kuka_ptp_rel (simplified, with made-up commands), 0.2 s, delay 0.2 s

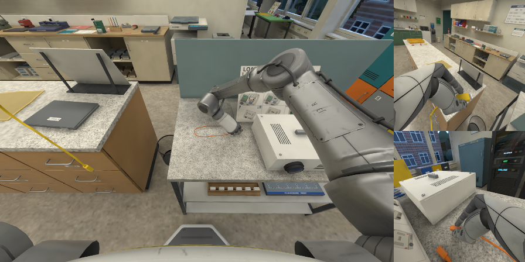R joints 95 24 -124 63 -75 101 37, 611 -227 891, 29 -60 -74, -90 -43 -1, 1, tips 16 35 134, 18 57 135, 7 48 68, -11 46 61. L joints 131 105 -73 113 -93 103 -71, 451 387 1420, 61 -28 -75, -41 -91 0, 8, tips 15 -31 134, 18 -61 136, 7 -48 68, -11 -47 60. Torso joints 713. Base. Head 0 48. Camera 135 2 1409, 67 0 -74, 0 -100 0

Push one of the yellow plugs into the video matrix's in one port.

R: PTP_REL {A1 6.86, A2 3.99, A3 0.47, A4 9.42, A5 -1.70, A6 -0.11, A7 -2.27}
R: GRIP(0.0)
R: SET_thumb({thumb_x 1.0, thumb_y 5.9, thumb_z -2.9})
R: SET_index({index_x 1.1, index_y -5.8, index_z -2.9})
L: PTP_REL {A1 -0.10, A2 -0.06, A3 -0.08, A4 0.09, A5 -0.05, A6 -0.11, A7 0.14}
L: GRIP(0.0)
SET_torso({t1 0.9})
